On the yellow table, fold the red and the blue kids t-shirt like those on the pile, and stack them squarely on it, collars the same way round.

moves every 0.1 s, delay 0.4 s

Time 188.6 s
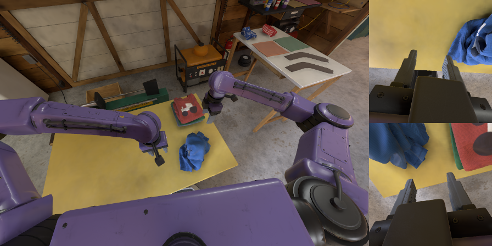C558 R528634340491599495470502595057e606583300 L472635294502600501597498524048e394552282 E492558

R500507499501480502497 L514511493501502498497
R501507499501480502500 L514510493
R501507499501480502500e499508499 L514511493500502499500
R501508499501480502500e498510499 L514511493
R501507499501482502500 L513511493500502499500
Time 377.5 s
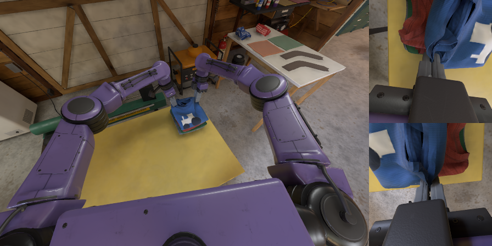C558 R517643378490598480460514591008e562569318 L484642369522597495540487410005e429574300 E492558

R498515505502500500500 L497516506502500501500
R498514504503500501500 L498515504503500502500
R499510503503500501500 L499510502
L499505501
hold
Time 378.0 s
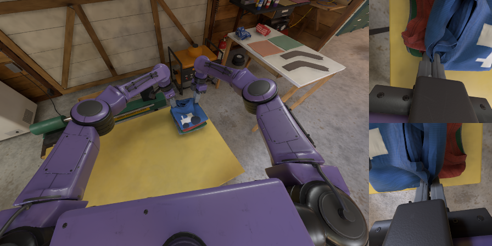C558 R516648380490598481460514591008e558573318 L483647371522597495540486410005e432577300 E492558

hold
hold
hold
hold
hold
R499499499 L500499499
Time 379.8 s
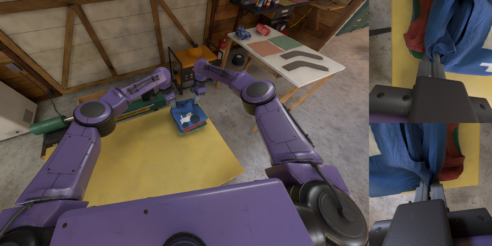C558 R515651381489598484460511591008e558575318 L482650372520598498540489409005e433579301 E492558

R500500500500500500516 L500500500500500500519
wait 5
R500497500 L500497500501500500500
R501489503501500501500 L498490501
R501481505502500501507 L496482501502500501506
R502475505503500501500 L495477501503500501500
R501474503503500501504e512485499 L496476499504500502507
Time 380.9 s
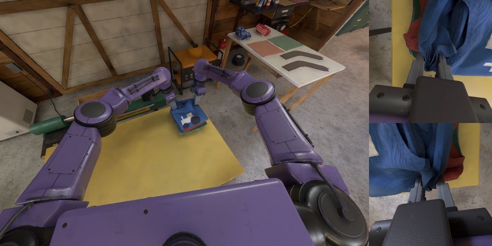C558 R515651381489598484460511591024e557575318 L482651372520598498540489409024e433579301 E492558

R502474502504500502500e517485499 L497475498504500502500e484485499
R502475502504500502500 L499475496504500502500
R501475502505500502500 L500475495504500502500
R500478501504500502500 L501478495504500502500
R500485501 L500486496
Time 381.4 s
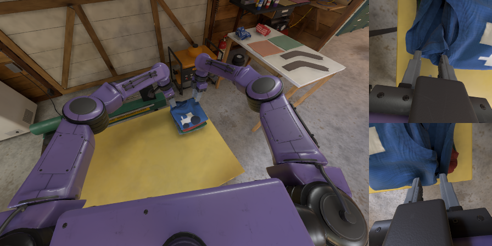C558 R516643383488598487460507591033e560570318 L481643372519598501541493409033e429573300 E492558

R500494500501500501503 L500494498501500500503
R500500500500500500500
R500501501
hold
L500500499
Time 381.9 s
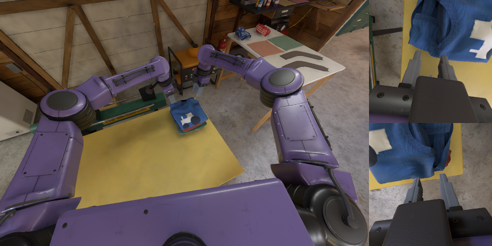C558 R516633384485599493460500592033e567564317 L481633371516598508541500409033e423567299 E492558

hold
hold
hold
hold
hold
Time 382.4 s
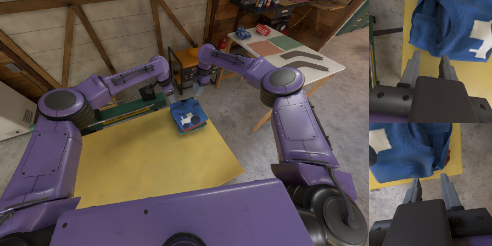C558 R516633384485599493460500592036e567564317 L481633370516598508541500409036e423566299 E492558

R500506497501500499500 L502509499499500501500
R499513496501500498500 L503518498499500503500
R499519495501500497500 L504525498498500504500
R499521496501500497500 L503525499
R500522496501500496500 L503525499499500503500
R500522497502500496500 L502524499499500503500
R500522498 L501524498e508514502
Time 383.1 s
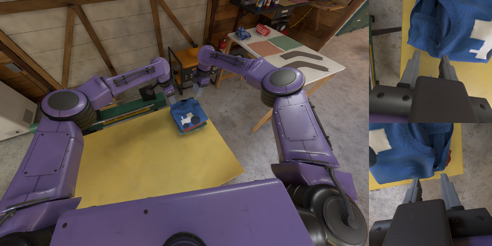C558 R516635383486599494460500592036e567564317 L481636370515599507541500409036e424568300 E492558

R500523499 L500523498
R500525499 L500523499
R500523500 L500521500
R500516499500500500497 L500514500
R501508499500500500509
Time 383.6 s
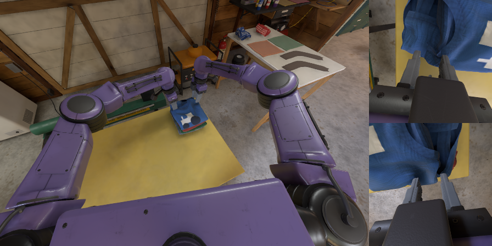C558 R516646382491600496460500592036e565567317 L482648370510599505541500409036e430574301 E492558

L500501500500500500497
R500500500 L500500500500500500509
L500500500
hold
R500500500
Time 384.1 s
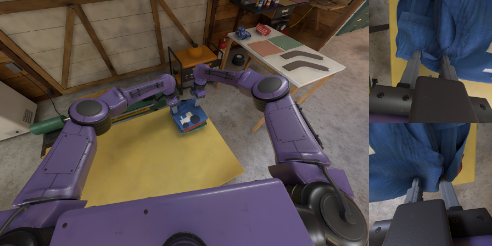C558 R516653382491600496460500592033e564570317 L483655369510599505541500409036e431577300 E492558

hold
hold
hold
hold
R500500501500500500493 L499500501500500500493
R499500501500500500490 L499500501500500500490
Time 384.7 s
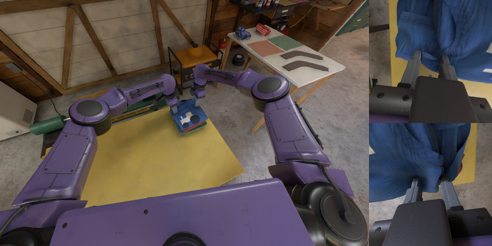C558 R516653382491600496460500592035e564571318 L483655369510599505541500409035e431577301 E492558

R499500502 L499500502500500500495
R499500502500500500490 L500500502500500500490
R499500502500500500490 L499500502
R498500502500500500496 L499500502500500500496
R498500502
R499500502500500500494 L499500502500500500494
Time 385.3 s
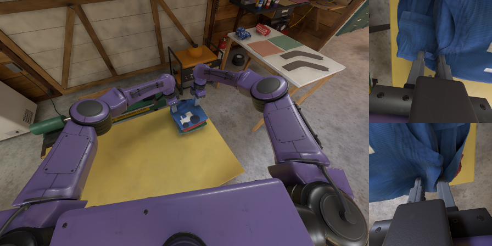C558 R516653382491600496460500592015e564571318 L482655370510599505541500409015e431577301 E492558

R499500502500500500494 L499500502500500500494
R499500503 L499500502
R499500503 L499500502
L499500502
R499500501
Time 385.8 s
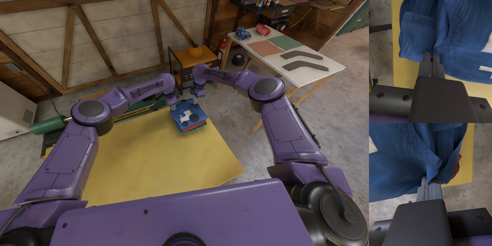C558 R515654383491600496460500592003e562572318 L482655371510599504541500409003e432577301 E492558

hold
hold
hold
hold
hold
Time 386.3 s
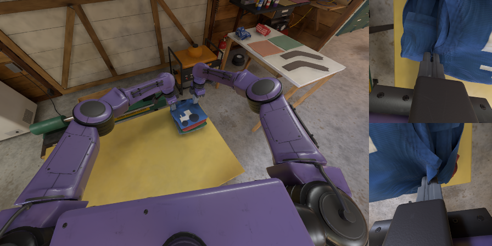C558 R515653384491600496460500592003e561573318 L482655372510599504541500409003e433578301 E492558

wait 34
R500493501 L501493501
R500487501 L502487502
R499484502 L502483502
R499486502 L501485502
R498490503 L500490503
R497494506 L498494506
R495497510 L497497510
R495499513 L496498512
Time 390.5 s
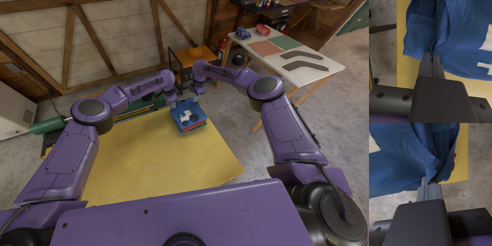C558 R515649385491600496460500592003e561571318 L482650372510599505541500409003e433576301 E492558

R496499509 L496499509
R498499505
hold
hold
hold
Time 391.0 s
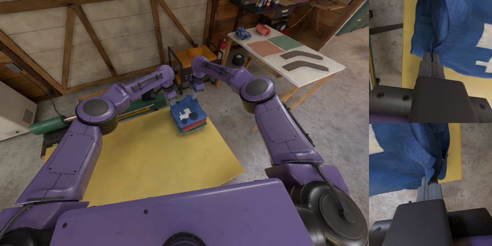C558 R513647389491600495460501592003e554573318 L481648376510599504541500409003e437576301 E492558

R500500500
hold
R500501500 L500501500
R500505500 L499505501
R500510500 L499509502
R500514500 L498513503
R500514501 L499513503
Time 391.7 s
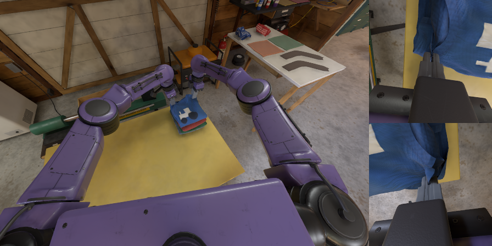C558 R513647389491600496460500592003e554574318 L480648376510599504541500409003e437576301 E492558

R500510500 L499509502
hold
L500501500
hold
hold
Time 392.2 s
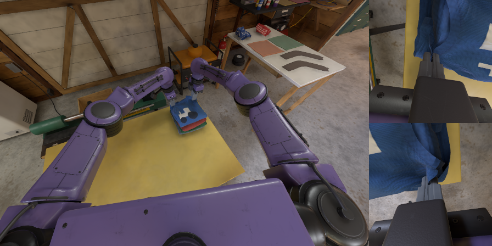C558 R513652389491600496460500592003e552577317 L480652377510599504541500409003e440580300 E492558

hold
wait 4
R498500505500500500519 L498499505500500501519
R496500508 L497499508
L498499507500500500500
hold
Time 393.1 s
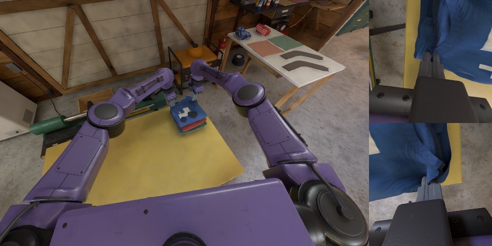C558 R513652389491600496460500592003e552577317 L480653378510599504541500409003e441580300 E492558

R500499501 L499500500
hold
hold
hold
hold
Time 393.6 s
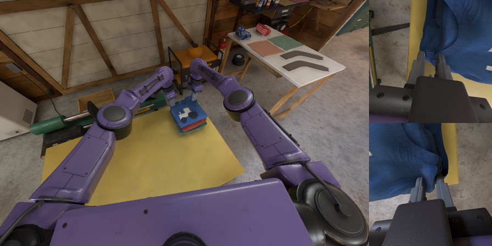C558 R512652391491600496460501592022e545581316 L479653380510599504541500409022e446582300 E492558

hold
R500490499500500500503 L500491500
R500481500500500500504 L500483500500500500503
R500474500 L500477499
R500476499 L501477498
R500478498 L501479496e486488501
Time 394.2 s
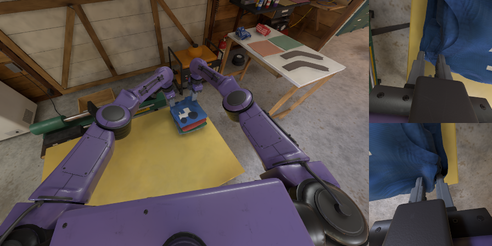C558 R512652391491600496460500592022e544582316 L479653380510599504541500409022e445582300 E492558

R502481497500500500503 L502481495500500500503e486490501
R504483494e522483501 L504482491
R505485489e528481501 L506482486
R506487485e532481499 L508483481
R507488483 L508485480
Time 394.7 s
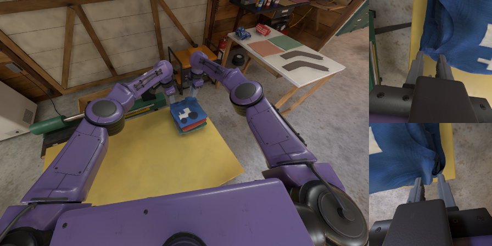C558 R512643391491600496460500592026e549574317 L479644379510599505541500409025e441576301 E492558

R505492487 L506491485
L503496493499500500503
hold
hold
R500501500
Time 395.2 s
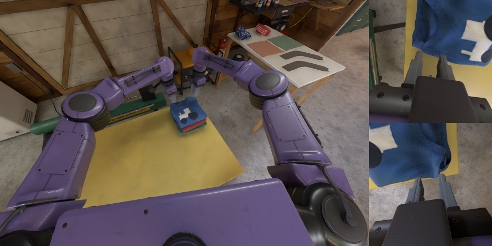C558 R514637386491600496460500592029e561566317 L482637373510599505541501409028e431570301 E492558

hold
hold
R498506503500500500495
R495514507500500500490
R493519509500500499500
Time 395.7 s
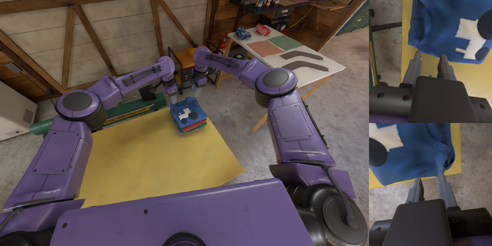C558 R515636385491600496460500592029e563564317 L483636371510599504541500409031e430569300 E492558

R494520508501500499497
R495520506501500499500
R497521504501500499500
R498522503
R499522503501500499500
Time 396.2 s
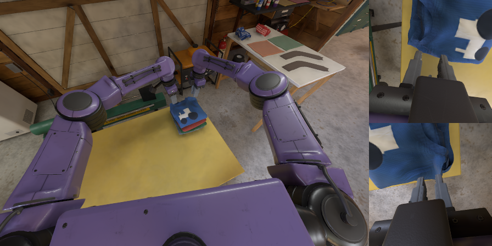C558 R513640387492600496460501592019e559568318 L483636371510599504541500409031e430569300 E492558

R498522502501500499500
R499521501
R499514500
hold
hold
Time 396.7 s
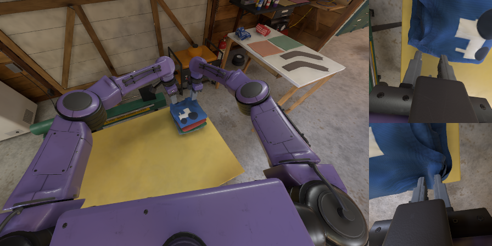C558 R512650389493600496460500592016e552575318 L483636371510599504541500409031e430569300 E492558

hold
hold
R501485500 L502500497500500500497
R503470500499500501500 L504500495
R504463498499500502500 L507501491
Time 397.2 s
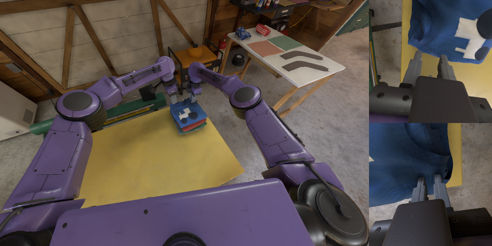C558 R512655389494600497460500592016e550579317 L483636371510599504541500409031e430569300 E492558

R504469495499500502500 L509501488500500500495
R505480489499500502500e526482500 L512502483
R507489481 L514503479500500500497
R512494468 L518505473
R516496456 L521506468500500500497
R518497448 L522507464e494493498
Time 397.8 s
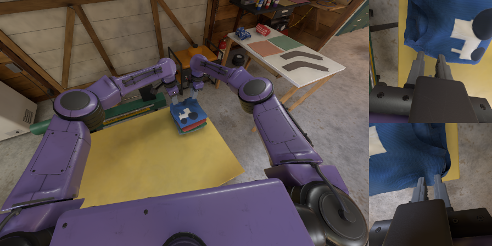C558 R513644388492600496460500592016e557570318 L485636368510599504541500409023e429567300 E492558

R517499447 L522509464e495496498
R515503455 L519513468e499501500
R511510464 L515517473
R508518475e517503494 L511521480
R506523483e510509498 L508523486
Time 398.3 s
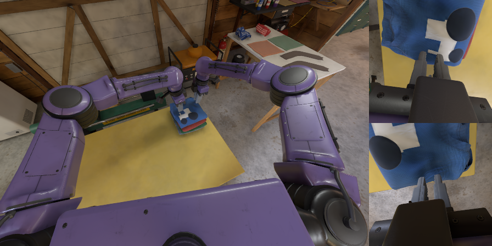C558 R519641371491600497460500592016e579558313 L494639355509599505541501409017e426564299 E492558

R504525489 L505523491
R502522493 L503520495
R501520496 L501518498
R501517498 L500516499
R501512499 L500510499500500500497
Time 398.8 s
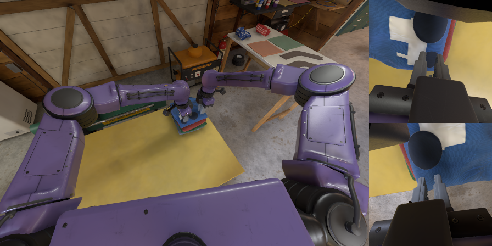C558 R523646358491600496460500592016e586557311 L500646345509599505541500409017e427565300 E492558

L500504500500500500496
L500501500
L500500500500500500503
hold
L500500500
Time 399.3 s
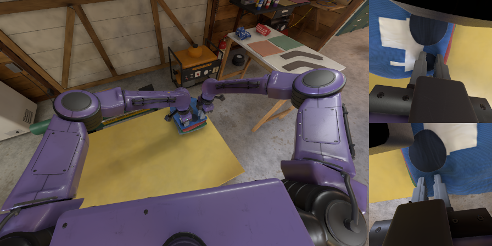C558 R524655356491600496460501592016e586561311 L501654343510599504541500409016e429569300 E492558

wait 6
R500503500 L500502500
R500504500 L500504500
R500504500
hold
hold
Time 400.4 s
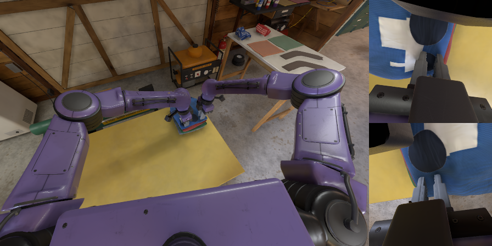C558 R524655356491600496460500592016e586561312 L500654343510599504541500409016e429569300 E492558

hold
L500501500
R500497500500500500503 L500497500
R500488500500500500503 L500489500
R500480500 L499481500500500500503
R500473500 L499475500e494488498
R501470500500500500515 L498471499501500500515e493487498
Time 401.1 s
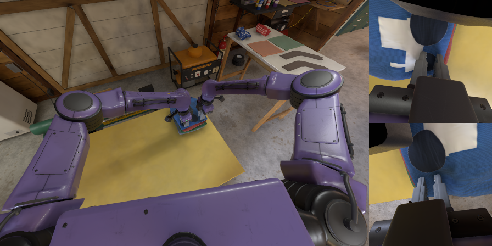C558 R524656356491600496460500592016e586561312 L501655344510599505541500409016e429569300 E492558

R503467501501500500500 L496468499
R508465502502500501521e514488490 L492465497502500501521
R513462503503500501500e519487486 L488462494502500501500
R518460503503500501518e521487484 L483460492503500501518
R519459503503500501500e520486483 L481460491503500501500
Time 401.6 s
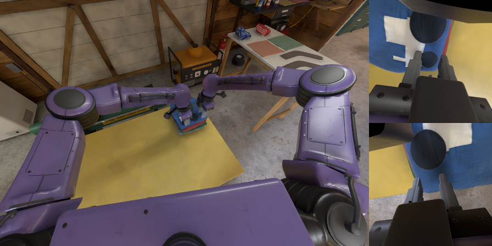C558 R524647356491600496460500592034e587557310 L500647343510599505541501409034e427565300 E492558

R520460502503500501511e520488482 L480460490503500502510
R520462500503500501500 L480462488503500502500
R521463497503500501510 L480463486503500502511
R521464495502500502500 L480465484503500502500
R517472495502500501500 L484472485
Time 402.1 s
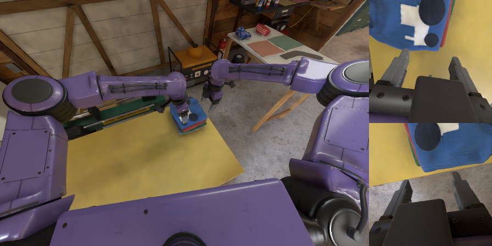C558 R530630358489599500460495592073e595550304 L494630341509599509541505409073e419554296 E492558

R510484497 L490484491e490492492
Le496499498
hold
L500501501
hold
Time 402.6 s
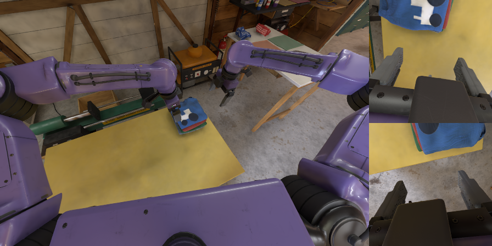C558 R539613357487599505460490591094e605546295 L486613335506599514541511409094e410542288 E492558

hold
hold
hold
hold
hold
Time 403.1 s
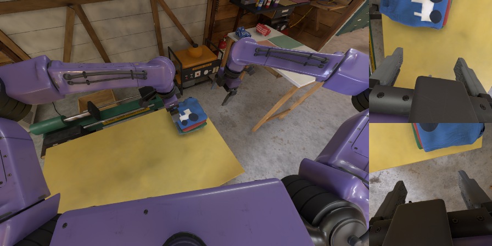C558 R540612356487599505460490591094e605546294 L485612334506599514541510409094e409542287 E492558

hold
hold
hold
hold
hold
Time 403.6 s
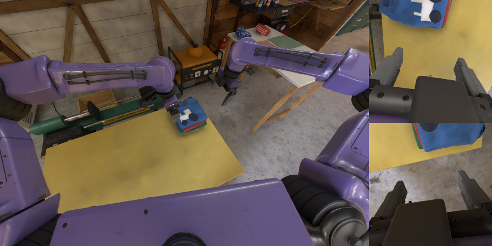C558 R540612356487599505460490591094e605546294 L485612334506599514541510409094e409542287 E492558

hold
hold
hold
hold
hold
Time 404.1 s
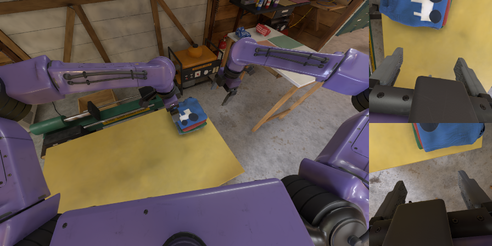C558 R540612356487599505460490591094e605546294 L485612334506599514541510409094e409542287 E492558

done
